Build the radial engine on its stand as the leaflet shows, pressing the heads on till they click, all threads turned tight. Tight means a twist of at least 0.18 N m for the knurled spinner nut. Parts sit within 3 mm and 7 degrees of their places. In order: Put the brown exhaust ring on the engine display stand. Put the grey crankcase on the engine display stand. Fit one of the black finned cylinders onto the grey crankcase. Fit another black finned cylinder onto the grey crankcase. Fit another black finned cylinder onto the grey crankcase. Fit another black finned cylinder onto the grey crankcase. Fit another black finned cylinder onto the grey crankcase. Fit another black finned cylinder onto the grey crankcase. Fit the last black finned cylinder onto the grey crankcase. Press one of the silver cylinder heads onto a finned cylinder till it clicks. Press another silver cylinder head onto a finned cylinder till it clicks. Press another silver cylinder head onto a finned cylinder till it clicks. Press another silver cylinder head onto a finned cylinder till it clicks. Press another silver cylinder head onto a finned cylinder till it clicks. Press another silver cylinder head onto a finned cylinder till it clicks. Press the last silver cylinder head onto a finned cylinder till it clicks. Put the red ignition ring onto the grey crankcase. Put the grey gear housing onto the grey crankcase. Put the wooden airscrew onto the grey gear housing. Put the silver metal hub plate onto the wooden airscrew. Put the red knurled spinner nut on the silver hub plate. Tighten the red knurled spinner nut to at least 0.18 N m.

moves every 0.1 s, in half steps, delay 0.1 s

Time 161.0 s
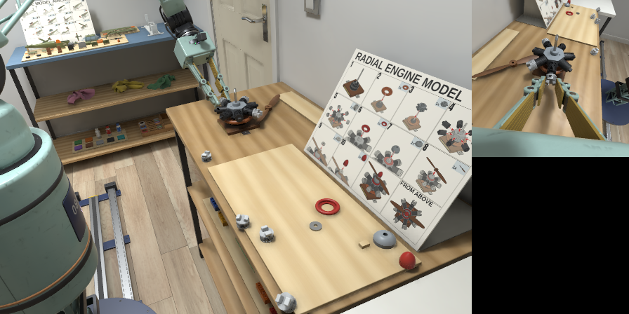C532 R476618545540570441417500445028e422458539

R505500493
hold
hold
hold
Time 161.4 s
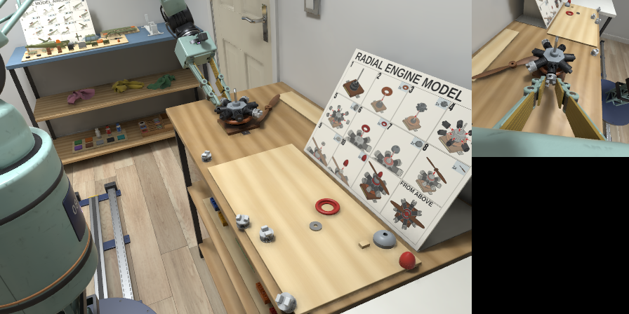C532 R477618543540570441417500445028e422457538

hold
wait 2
R498500500
hold
hold
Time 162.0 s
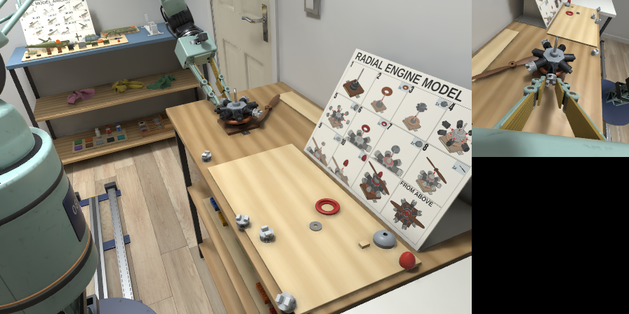C532 R476618544540570441417500445028e422457538

hold
R500500498502498500500
R499500494502496500500
R500498492
R503500493
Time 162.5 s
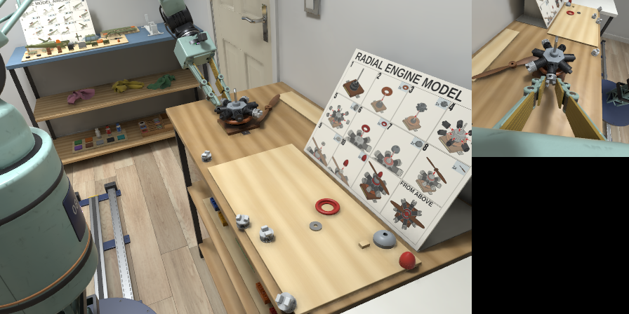C532 R476618543541570442418501443028e422456538

hold
hold
R500500498498500500508
hold
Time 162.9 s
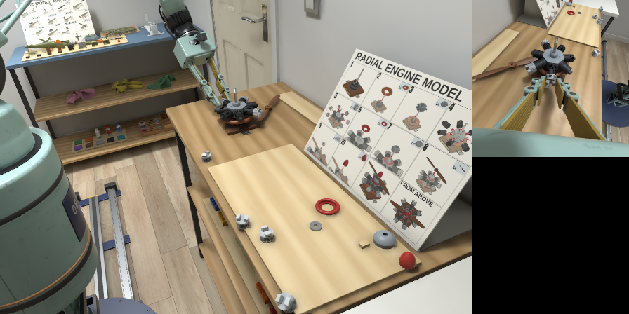C532 R477618542541571442418501443028e422456538

R500502498500500500500
hold
R500500500
R498500509
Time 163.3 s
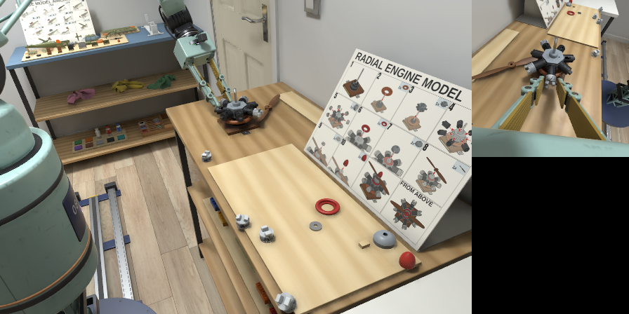C532 R477618542541570442418501443036e422456538

R489500518500502500500
R484502525500504500500
R483502528500506500500
R488502523
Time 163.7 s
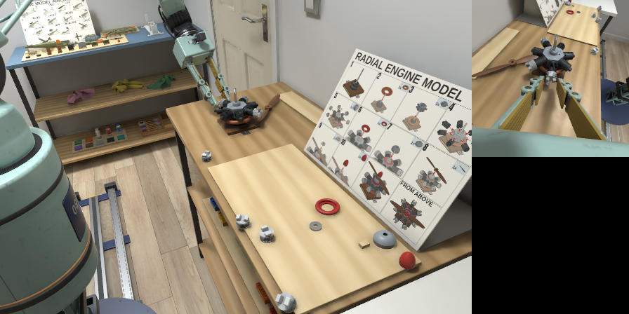C532 R474619546539570441417501445036e420458540

hold
hold
hold
R500500500500500500474
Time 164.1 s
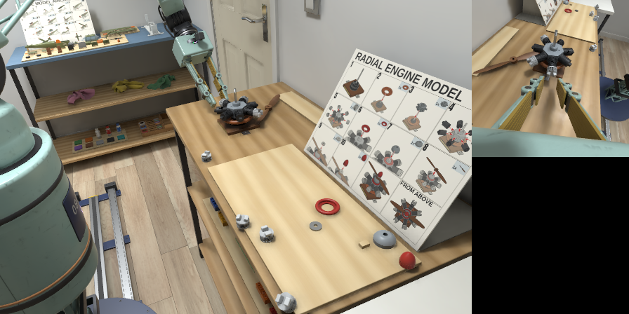C532 R473619548539570440416501446036e420459540

hold
hold
hold
hold
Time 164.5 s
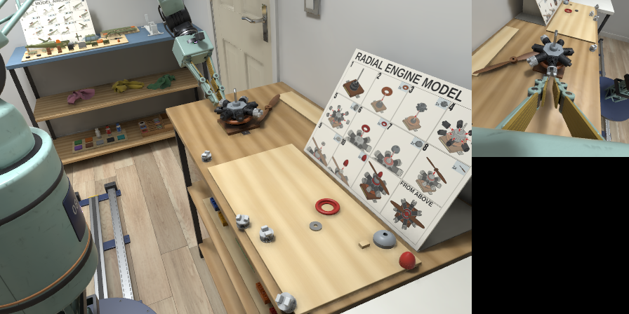C532 R473619548539570440416501446010e420459540

R502500498
R501502494
R503502493
R505500495
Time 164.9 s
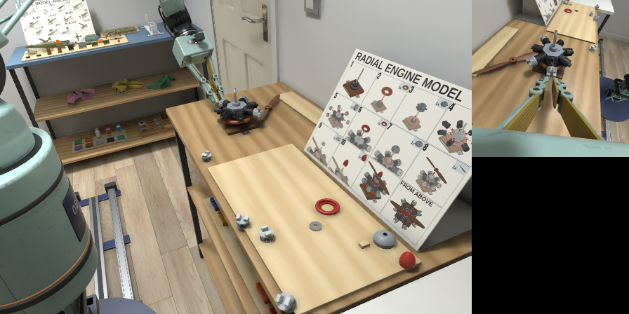C532 R473619547539570440416501446010e420459540

R507498495
R509498492
R509498492
hold
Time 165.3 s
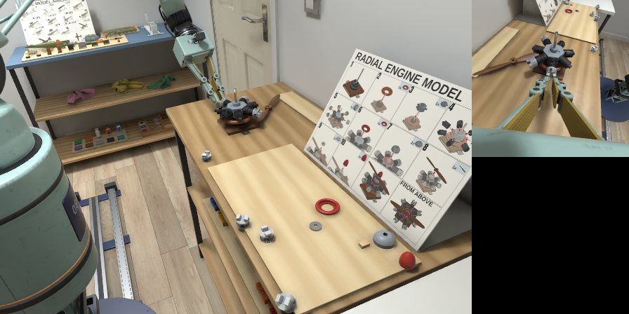C532 R474619547539571441416501446010e420458540

R507502493
hold
hold
R506502489
R509504484
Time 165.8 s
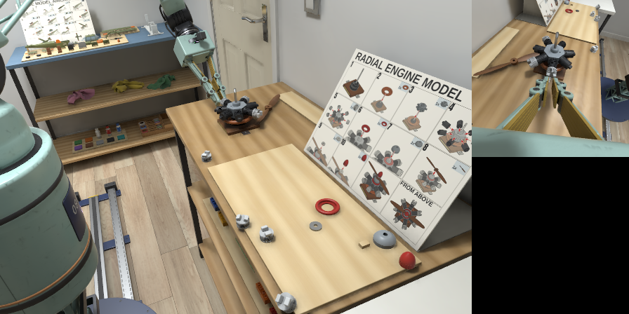C532 R475618547539571441416501446010e421458539

R511504482
R512504479
hold
R510504480
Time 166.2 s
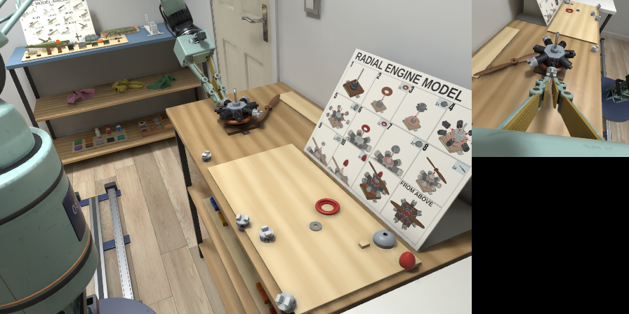C532 R475618547539571441416501446010e421458539

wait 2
R504502489498500500500
R501502496500500500500
R502502498
hold
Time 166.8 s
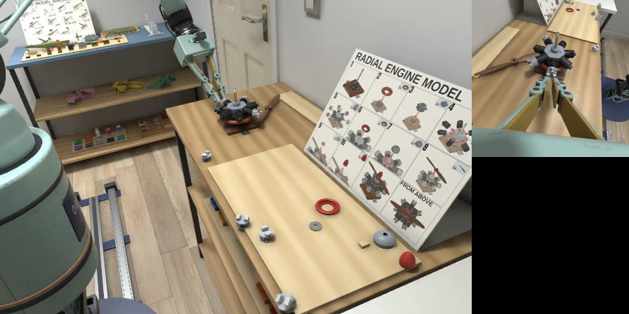C532 R475618547539571442416501446010e421457539

hold
R493482505502496498526
R486460513504490497500
R485444497511480496500
R494446471518470499500
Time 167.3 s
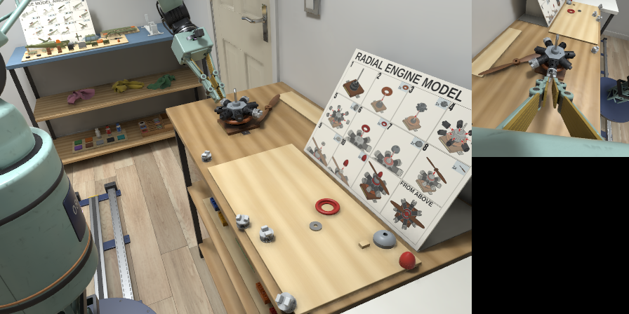C532 R473613549543572445419504441014e416449535

R500452447523462506500
R503464438527460511500
R504478432526464518500
R503482430524468522500
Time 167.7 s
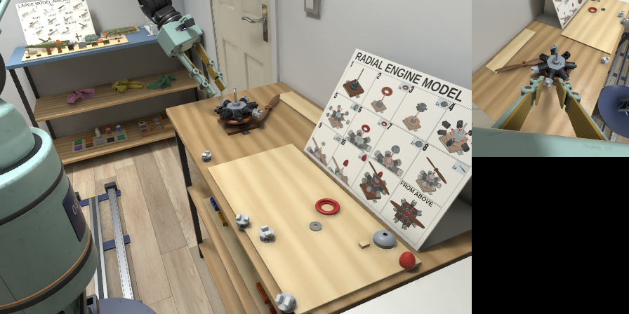C532 R473605538552581472438513423036e414425516

R507488429523474524500
R507490429521480527500
R508494431520484529500
R508498435516488532500
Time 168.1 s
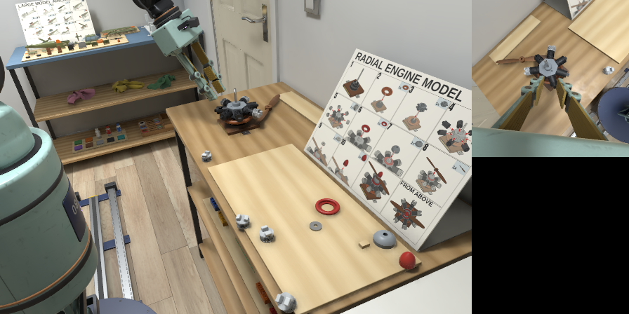C532 R474602523540591496451518415036e425410495

R507500438514492532500
R507504442514496532500
R506504444516498530500
R506506446518498529500
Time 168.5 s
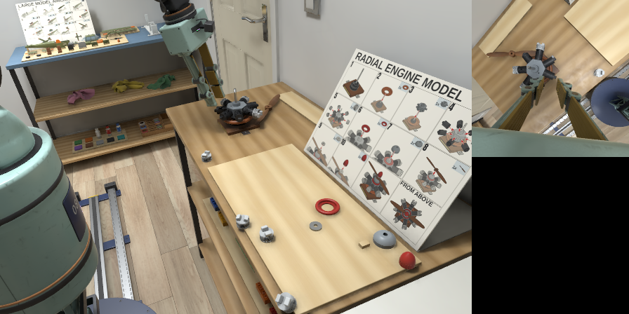C532 R474601510519598509452517414036e438405476

R504510446518498529500
R506510446518498529500
R506510446518496529500
R506510446518496531500
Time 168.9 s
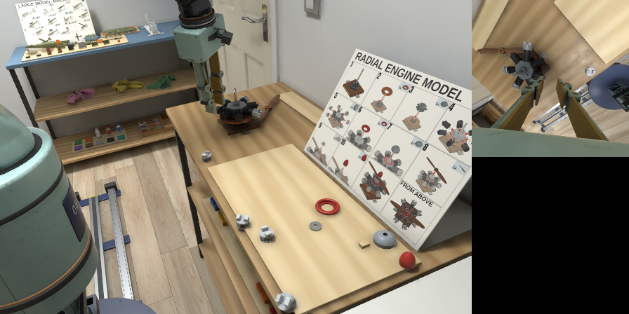C532 R475602499499598522450519415036e454406461

R506510444516496534500
R506512444515494536500
R505514438512488543500
R504518434511482549500
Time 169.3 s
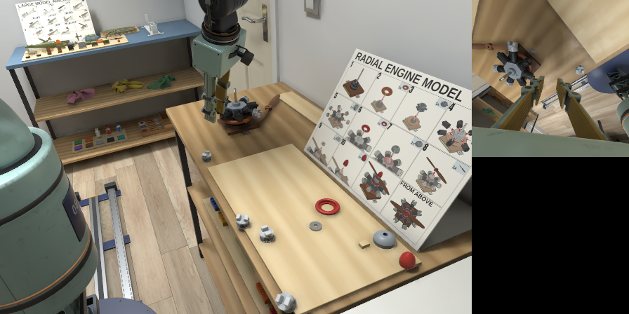C532 R476604489478592532449517416036e468412449

R503528428507478550500
R499538427503476548500
R492548445499478539500
R484554470494484523500
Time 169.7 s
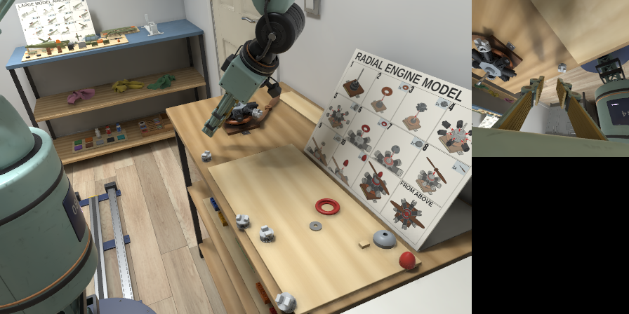C532 R476610472441574531459505409036e496436438

R482546493494492509500
R491526504
R498508502498498498500
hold
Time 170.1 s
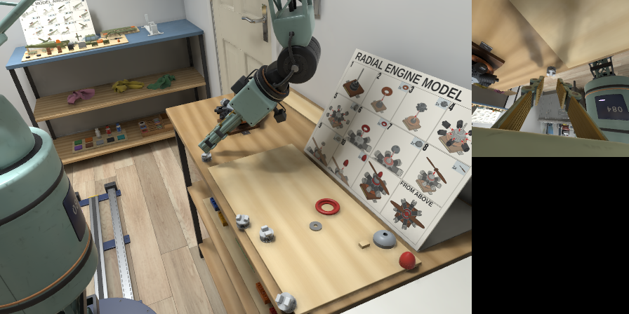C532 R473617470433570526464500407036e501444441

hold
hold
R494514503
R487528507
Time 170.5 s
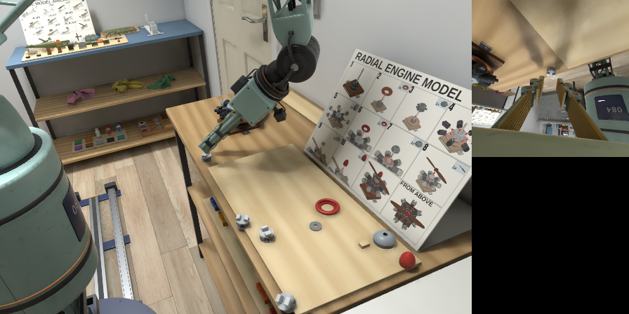C532 R473617470434570525464500407036e501443441

R483536507
R483532507
R485528505500500498500
R491520504
